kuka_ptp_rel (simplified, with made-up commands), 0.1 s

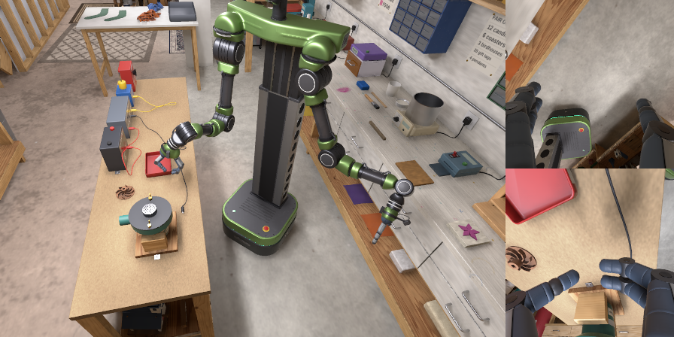R joints -6 5 115 -36 -85 -117, 562 -232 942, 29 3 -96, -50 86 -12, 24, tips 0 -21 129, 12 20 131, -12 20 131. L joints 83 22 78 44 -96 92, 227 740 848, 8 6 -100, 99 -15 7, 126, tips 0 75 145, 12 -74 147, -12 -74 147. Torso joints 638. Base. Camera 1210 597 1972, -62 -35 -70, -54 84 5

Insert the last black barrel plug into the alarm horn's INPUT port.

R: PTP_REL {A1 -1.77, A2 2.36, A3 -3.02, A4 0.73, A5 -0.34, A6 -0.39}
